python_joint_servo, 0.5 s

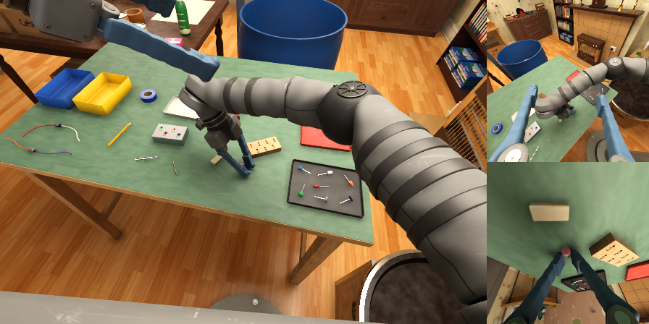R joints 83 -11 -106 56 -135 131 -47, 494 24 18, -19 -46 -87, 92 -40 0, 14. L joints 79 52 -31 139 -123 101 -9, 418 108 427, 56 -61 -56, -81 -55 -22, 124. Camera 93 5 578, 60 4 -80, 7 -100 0
right.servo_j([1.449, -0.186, -1.853, 0.980, -2.354, 2.284, -0.817])
right.gripper.move(0.014)
left.servo_j([1.376, 0.900, -0.548, 2.425, -2.143, 1.764, -0.156])
left.gripper.move(0.124)

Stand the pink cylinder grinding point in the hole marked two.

right.servo_j([1.444, -0.190, -1.854, 0.972, -2.355, 2.280, -0.816])
right.gripper.move(0.000)
